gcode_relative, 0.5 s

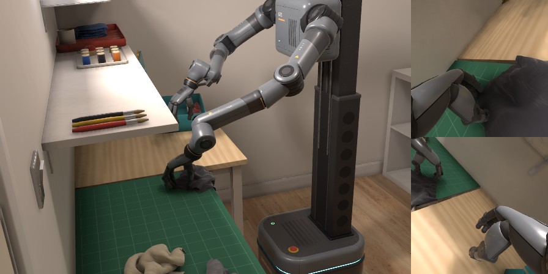R 588 -45 920, -2 -2 -100, 97 23 -2, 45, tips 17 16 123, 26 77 125, 6 78 125, -15 77 121. L 686 294 801, 0 -1 -100, -83 55 0, 42, tips 17 -17 124, 26 -76 124, 6 -76 125, -15 -76 121. Base. Camera 970 1757 1581, -24 -90 -38, -96 28 -6

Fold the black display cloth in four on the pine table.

T1 G91 G1 X0.0 Y0.0 Z0.0 A0.0 B0.0 C0.0 S45.2
T2 G91 G1 X0.2 Y0.8 Z-6.8 A0.0 B0.0 C0.0 S42.7
